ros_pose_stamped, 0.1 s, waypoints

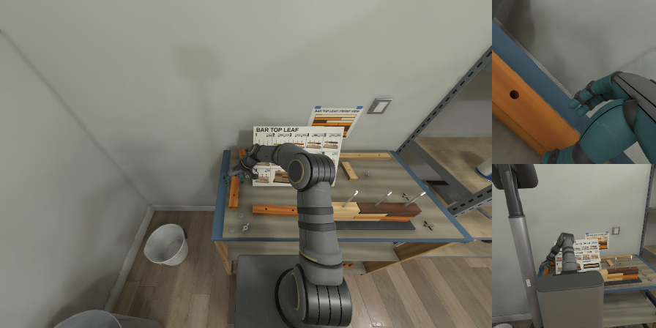R 509 216 56, 0 0 -100, 2 100 0, 54, tips 13 6 104, 18 72 106, 4 72 105. Base. Head 0 47. Camera 20 159 712, 68 0 -73, 0 -100 0
pose: {position: {x: 0.5091, y: 0.2159, z: 0.0561}, orientation: {x: -0.008, y: -1.000, z: 0.001, w: 0.000}}
gripper: {position: 0.0540}
thumb: {thumb_x: 0.0127, thumb_y: 0.0057, thumb_z: 0.1045}
index: {index_x: 0.0176, index_y: 0.0723, index_z: 0.1056}
middle: {middle_x: 0.0035, middle_y: 0.0723, middle_z: 0.1050}
base: {forward: 0.0000, left: 0.0000, turn_left: 0.000}
head: {pan: 0.000, tilt: 0.819}

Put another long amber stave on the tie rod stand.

pose: {position: {x: 0.5097, y: 0.2150, z: 0.0292}, orientation: {x: -0.019, y: -1.000, z: 0.001, w: 0.003}}
gripper: {position: 0.0545}
thumb: {thumb_x: 0.0127, thumb_y: 0.0048, thumb_z: 0.1044}
index: {index_x: 0.0176, index_y: 0.0731, index_z: 0.1054}
middle: {middle_x: 0.0036, middle_y: 0.0725, middle_z: 0.1050}
base: {forward: 0.0001, left: 0.0006, turn_left: 0.000}
head: {pan: -0.003, tilt: 0.819}
